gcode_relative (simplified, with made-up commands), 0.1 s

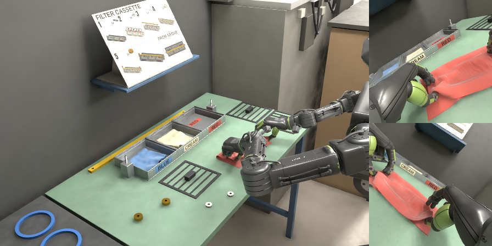R 485 -162 23, 49 16 -86, 86 4 50, 24, tips 15 28 123, 24 67 125, 6 67 125, -10 40 66, -21 39 60. L 536 33 22, 18 -26 -95, -94 23 -24, 25, tips 15 -27 125, 24 -67 125, 7 -67 126, -10 -40 66, -22 -39 59. Base. Camera -1 1255 915, 47 -74 -48, -86 -51 -5

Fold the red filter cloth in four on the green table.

T1 G91 G1 X0.0 Y-0.4 Z2.6 A-0.1 B0.2 C0.0 S32.4
T1 M100 (thumb) -0.8 -1.9 0.8
T1 M100 (middle) -0.1 0.9 0.1
T2 G91 G1 X-0.1 Y0.9 Z2.5 A0.5 B0.3 C0.0 S25.8
T2 M100 (middle) 0.0 -0.9 0.0
